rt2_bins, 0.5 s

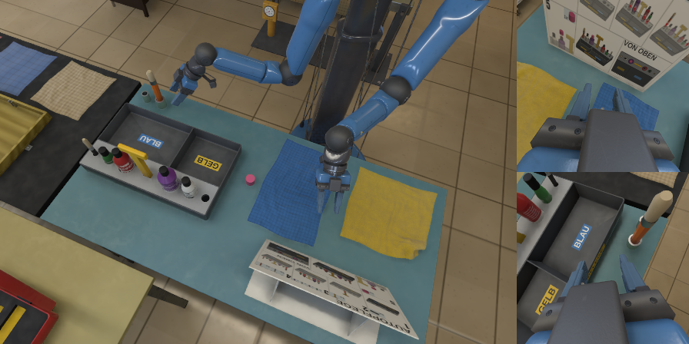R 150 -721 980, 14 -62 -78, -98 -22 0, 60. L 614 -189 1007, 67 -4 -75, -7 -100 0, 41. Base. Camera 951 -425 1911, -45 2 -89, 0 100 2

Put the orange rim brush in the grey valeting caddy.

0 72 110 119 126 126 88 93 128 128 128 128 128 128 143 128 128 128
